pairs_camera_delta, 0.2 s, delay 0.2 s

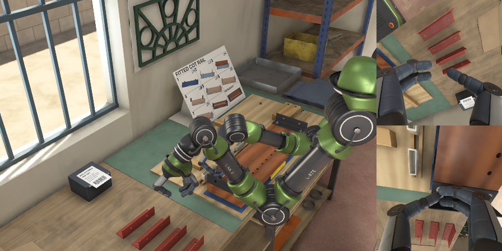R 97 182 1457, 2 84 54, 92 20 -35, 0, tips 0 -8 129, 12 7 131, -12 7 131. L -39 216 1223, -6 85 53, -95 12 -30, 26, tips 0 22 129, 12 -21 130, -12 -21 130. Base. Camera 1033, -2 -84 -54

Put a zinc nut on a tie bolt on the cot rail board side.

R: position x=+1 y=+11 z=+6 grip=+1 thumb thumb_x=+0 thumb_y=+8 thumb_z=-5 index index_x=+0 index_y=-7 index_z=-4 middle middle_x=+0 middle_y=-7 middle_z=-4 | L: position x=+0 y=+0 z=+0 grip=+1 thumb thumb_x=+0 thumb_y=+0 thumb_z=+0 index index_x=+0 index_y=+0 index_z=+0 middle middle_x=+0 middle_y=+0 middle_z=+0 | base forward=+0 left=+0 turn_left=+0.0
